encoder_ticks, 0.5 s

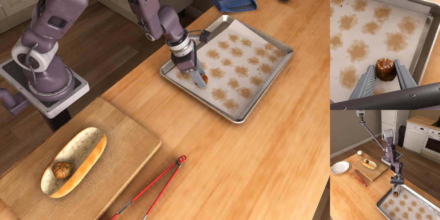R joints -31 34 22 131 -132 23 -41, 424 342 33, 43 31 -85, 59 -81 0, 39. Camera 628 -176 635, -30 47 -83, 78 63 7
1698,2439,2293,3538,542,2315,1584,39

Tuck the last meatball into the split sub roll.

1808,2224,2248,3615,605,2107,1502,35
